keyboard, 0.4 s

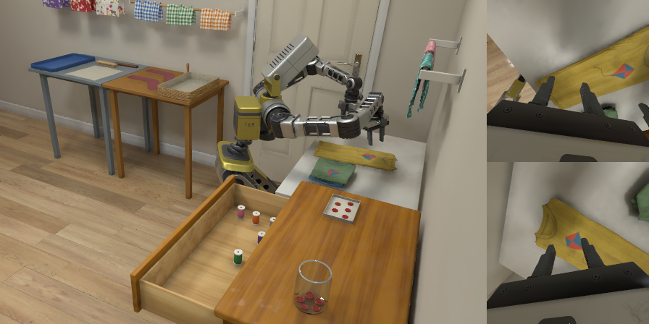R 654 763 1728, 23 97 5, -91 23 -35, 50. L 554 761 1906, -4 100 -9, 50 -6 -86, 50. Base. Camera 1644, 2 46 89, 100 -5 0

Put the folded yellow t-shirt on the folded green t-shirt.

R> a24 f6 s3 i6 e12 j4 L> d21 f5 s12 k1 q13 j3
